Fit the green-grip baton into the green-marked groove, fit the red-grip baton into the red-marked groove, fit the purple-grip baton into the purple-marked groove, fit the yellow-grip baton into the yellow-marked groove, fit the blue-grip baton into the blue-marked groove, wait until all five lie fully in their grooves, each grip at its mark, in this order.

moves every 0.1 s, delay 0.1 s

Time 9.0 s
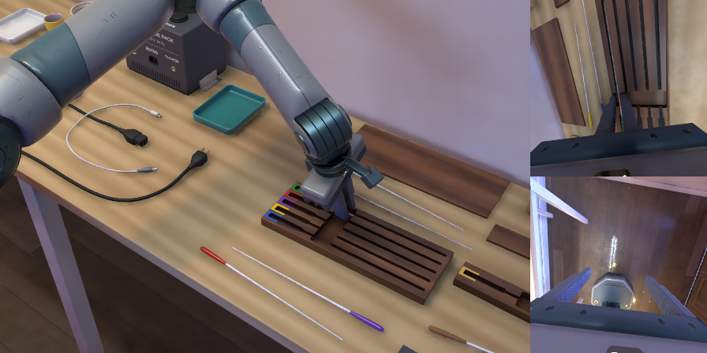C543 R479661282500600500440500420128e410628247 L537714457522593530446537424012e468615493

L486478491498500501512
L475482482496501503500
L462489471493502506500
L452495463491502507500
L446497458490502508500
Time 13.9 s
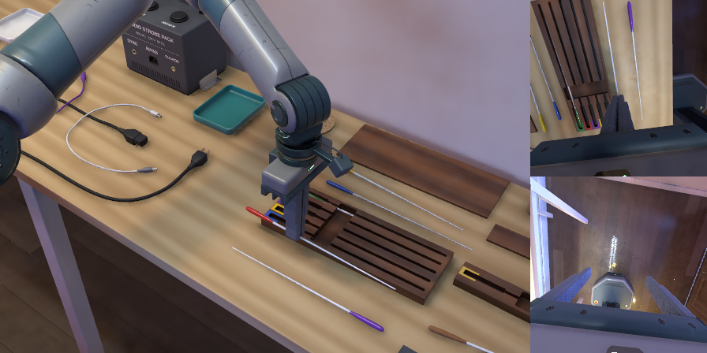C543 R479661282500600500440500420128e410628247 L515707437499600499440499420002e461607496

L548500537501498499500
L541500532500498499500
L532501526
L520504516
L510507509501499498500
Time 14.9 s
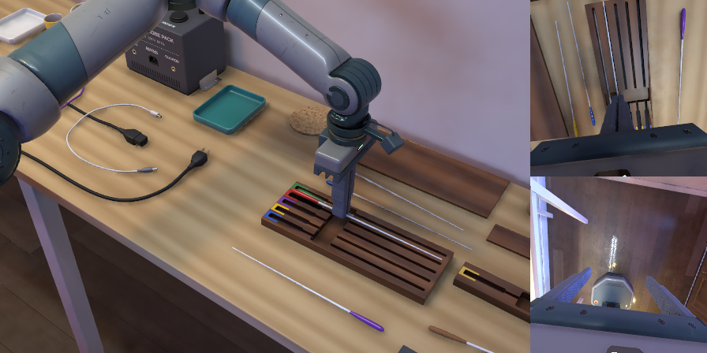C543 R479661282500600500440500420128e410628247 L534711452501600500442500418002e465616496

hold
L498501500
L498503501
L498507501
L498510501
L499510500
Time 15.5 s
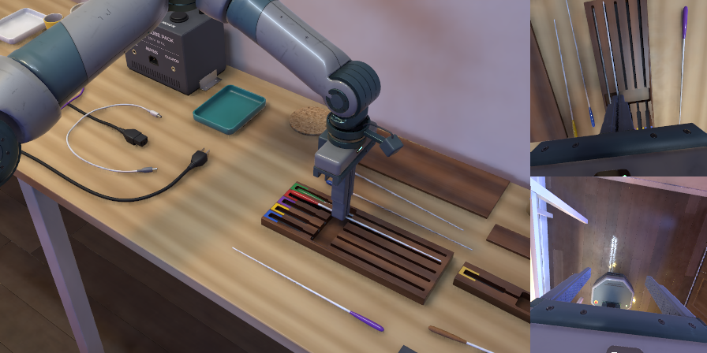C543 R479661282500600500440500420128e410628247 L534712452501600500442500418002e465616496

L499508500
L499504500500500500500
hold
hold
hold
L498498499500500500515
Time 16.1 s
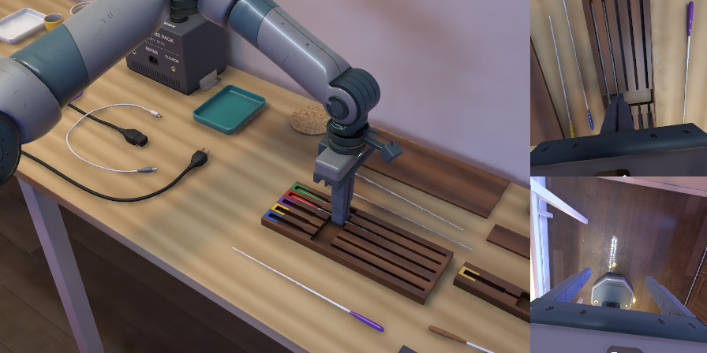C543 R479661282500600500440500420128e410628247 L534715452501600500442500418002e466618496

L498498499500500500510
hold
L499499500
L499498500
L499495500
L498490500500501500500
L498481499500504500500
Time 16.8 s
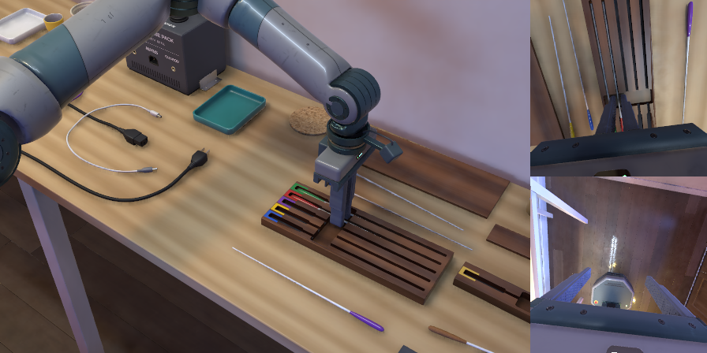C543 R479661282500600500440500420128e410628247 L534715452500600500442500418012e466618496

L498475496500509500512
L496477490500522500500
L495483483500536500500
L493491476500551500500
L493495471500562500500
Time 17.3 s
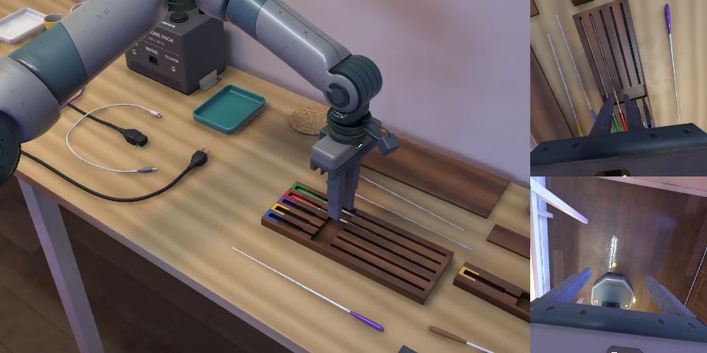C543 R479661282500600500440500420128e410628247 L534708450500600500432500427024e465616496

L491498468500568500500
L491499468500571500500
L491499468500572500500
L491499467500572500500
L491499467499572499500
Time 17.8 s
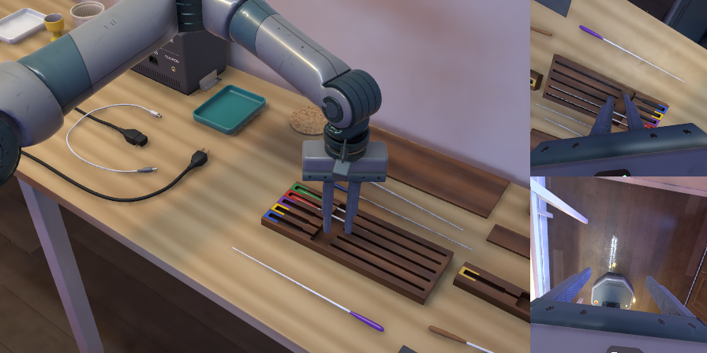C543 R479661282500600500440500420128e410628247 L531707439500600500400500503024e469627495

L490499467499572499500
L491498468499572499500
L490499467500572500500
L491499467500572500500
L491499467500572499500
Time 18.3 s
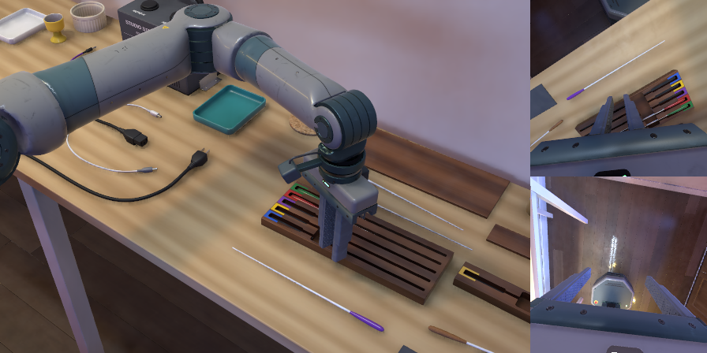C543 R479661282500600500440500420128e410628247 L528707425500600499456500590024e474646491

L492499468500569499500e517528476
L492500471500564499500e515519479
L493503477500550499500e512513483
L495505483500536500500e508511488
L496505491500520500500
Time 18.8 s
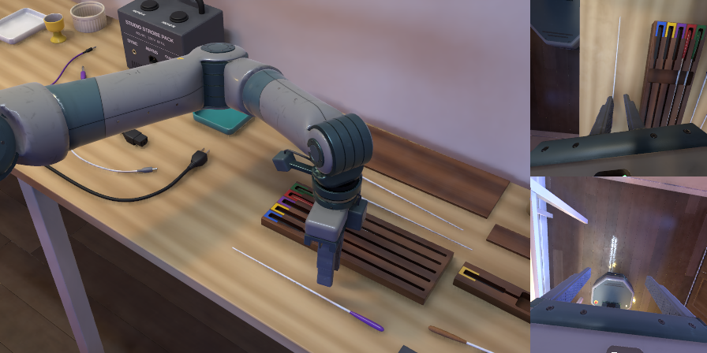C543 R479661282500600500440500420128e410628247 L525707413500600500544500590024e480658483

L498503496
hold
L499500499
hold
hold
hold
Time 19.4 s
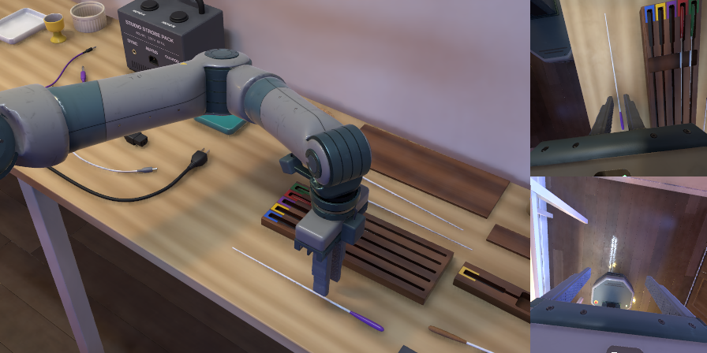C543 R479661282500600500440500420128e410628247 L525709410500600500559500581024e481659481

L498501499
L498504499
L498511498
L498517497
L498520498500501500500
L498518499
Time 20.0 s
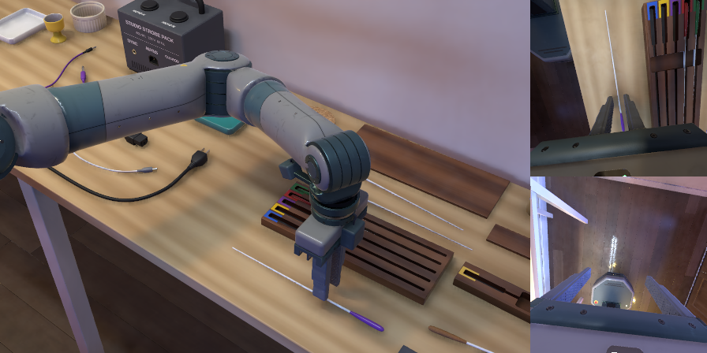C543 R479661282500600500440500420128e410628247 L525712410500600500559500581024e481660481

L499512500
L499507500
hold
hold
hold
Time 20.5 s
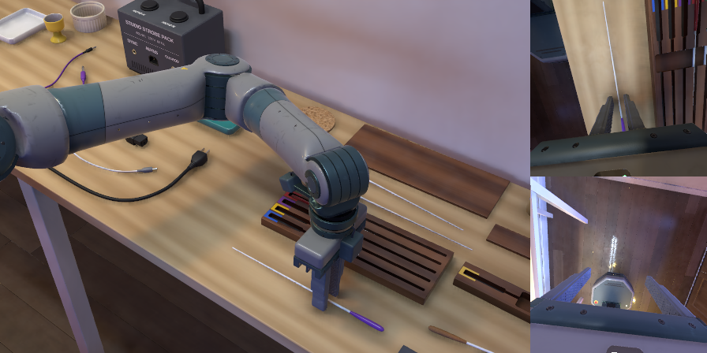C543 R479661282500600500440500420128e410628247 L525717409500600500560500580024e480662481

L499498500500500500476
hold
hold
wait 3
L498494500
L498487500
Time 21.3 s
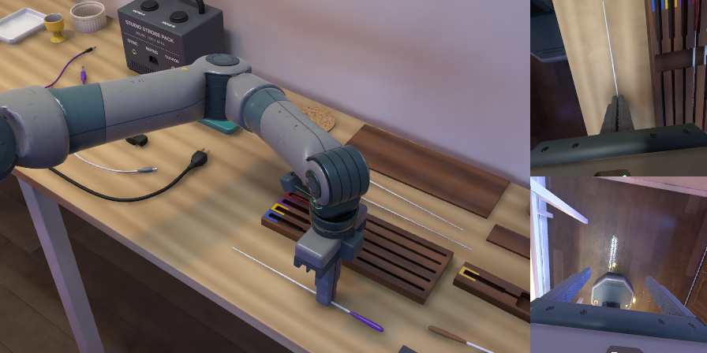C543 R479661282500600500440500420128e410628247 L525717409499600500560500580002e480662481

L498474500500498499500
L499464502500495499500e505488498
L500465506500485500500e503482502
L501472512500472501500
L502484519500456501500
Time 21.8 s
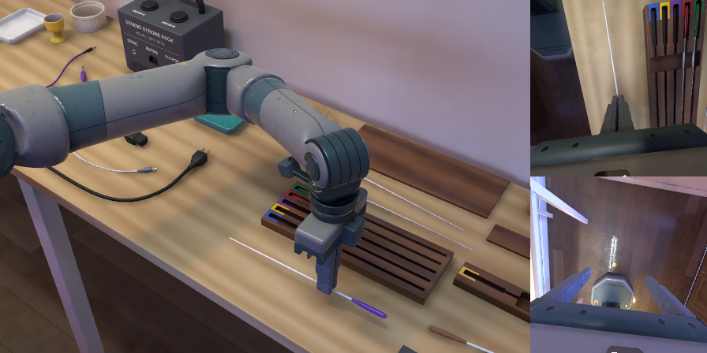C543 R479661282500600500440500420128e410628247 L525708410500600500555500583002e481658481

L503492524500443500500
L503497528500435500500
L503498529500431500500
L503498530500430500500
L503498529500429500500
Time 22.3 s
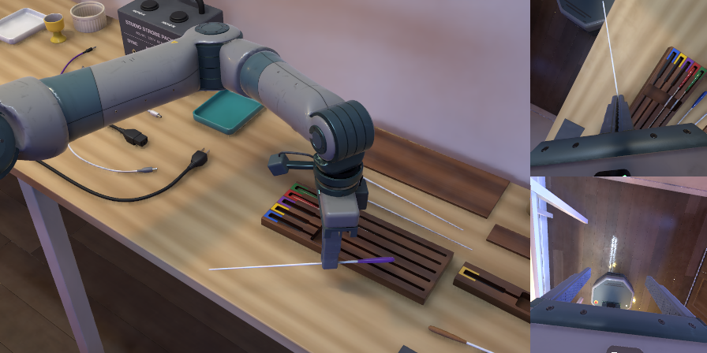C543 R479661282500600500440500420128e410628247 L526705419500600500485500599002e477649488

L504498530500429500500
L504498530500428500500
L504498530500428500500
L504498530499429500500
L504499530499429500500
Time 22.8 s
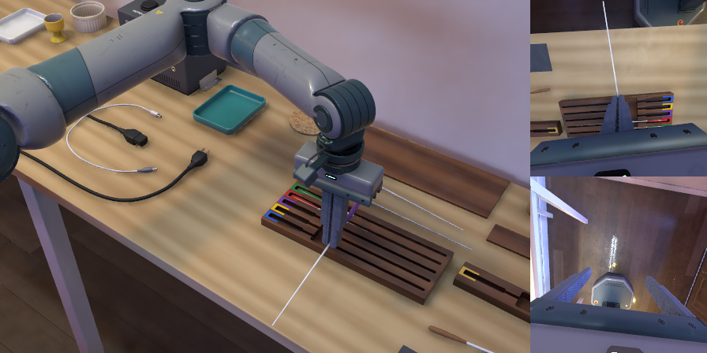C543 R479661282500600500440500420128e410628247 L528705430500600499410500543002e471635494

L504498530499429500500
L503498529500429500500
L503499529500432500500
L503501525500441500500
L502504520500454500500
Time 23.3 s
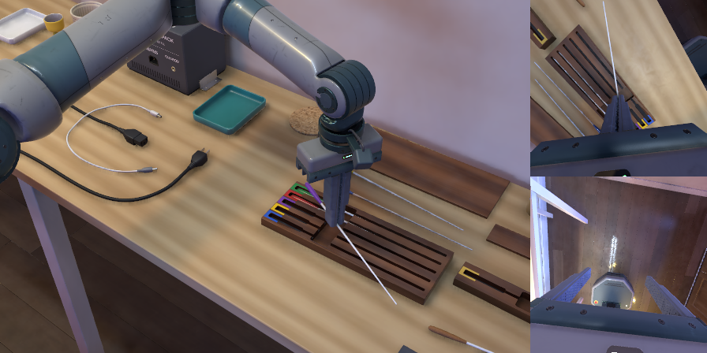C543 R479661282500600500440500420128e410628247 L530705442501600499413500451002e465622497

L501510512500470500500
L500514507500484500500
L499515503500493500500
L498512501
hold
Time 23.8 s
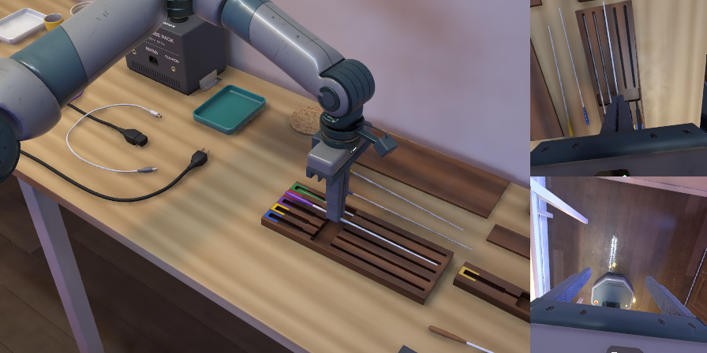C543 R479661282500600500440500420128e410628247 L531709447501600499442500419002e464620498

hold
hold
hold
L498501500
L498504500
L498508500
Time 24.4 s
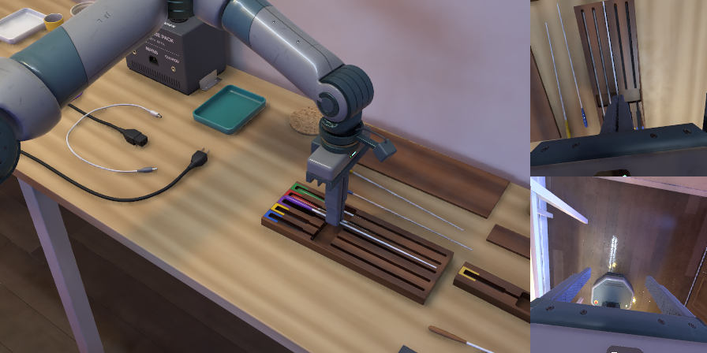C543 R479661282500600500440500420128e410628247 L531711447501600499442500418002e464620498

L498511500
L499510500
L499507500
L499503500
hold
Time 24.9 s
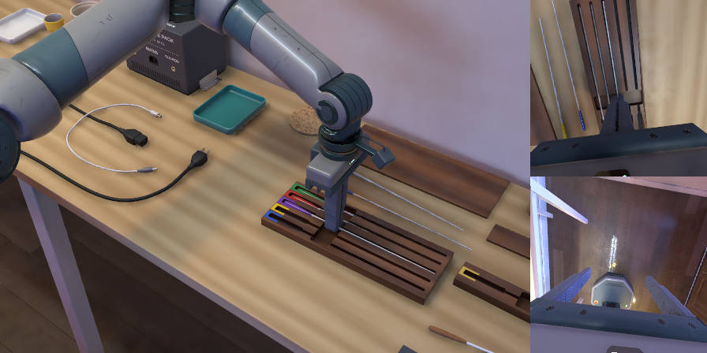C543 R479661282500600500440500420128e410628247 L531715447501600499442500418002e465622497

hold
hold
L498499500500499500515
L498499500500499500510
hold
hold
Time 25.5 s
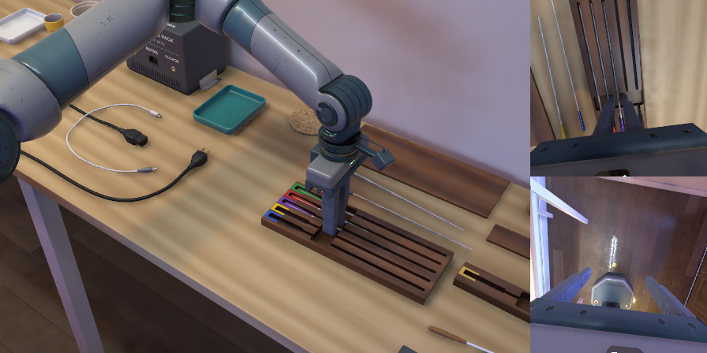C543 R479661282500600500440500420128e410628247 L531715448501600499443500418014e465622497

L499496500
L499493500
L500486502
L502478504500501500500
L508475513500502500512
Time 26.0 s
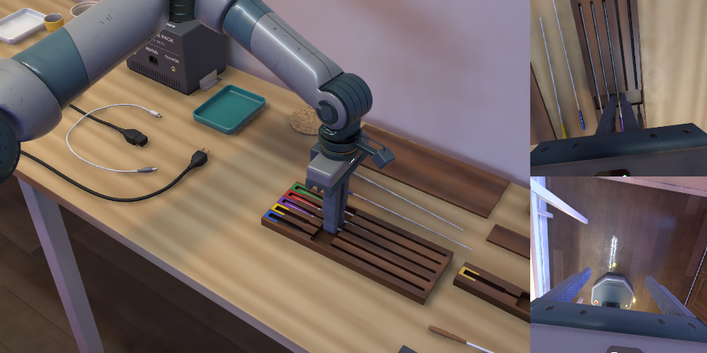C543 R479661282500600500440500420128e410628247 L531714448501600499443500418012e465621497

L517479526500503500500
L526487541500503500500
L535494553500504500500
L539498558501505500500
L540500559501505500500
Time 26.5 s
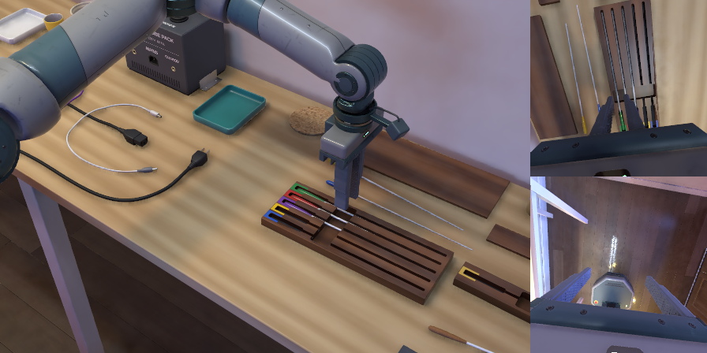C543 R479661282500600500440500420128e410628247 L537707456501600499441500420024e464620498

L534502551501505500500
L525504539
L515505525
L507504513
L502502506
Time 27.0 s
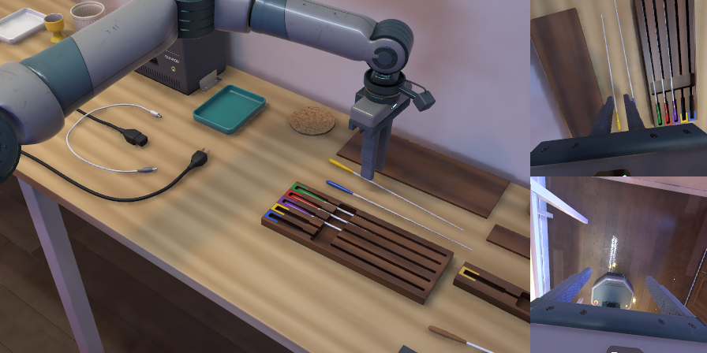C543 R480661282500600500440500420128e410628247 L551708476500600499436499423024e468630496

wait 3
L498499500
hold
hold
L498501500
L499504500501501500500
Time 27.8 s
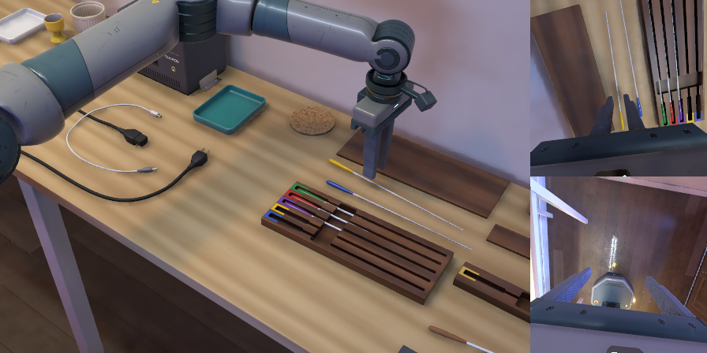C543 R479661282500600500440500420128e410628247 L552709478500600500436500424024e469631496

L499511500
L499517500
L499519500
L499518500
L498512500
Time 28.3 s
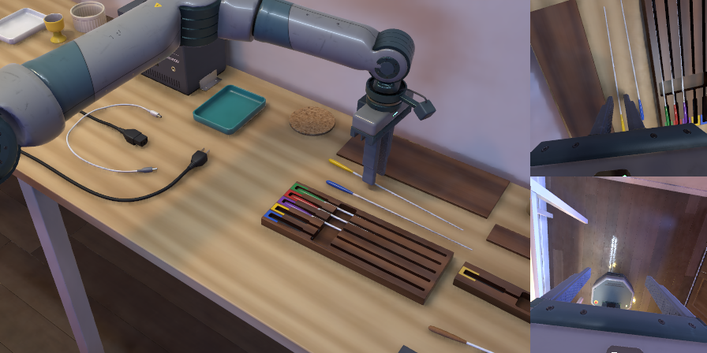C543 R479661282500600500440500420128e410628247 L552714479500600500435500424024e470633495

L498507500
hold
hold
hold
L498498500500500500476
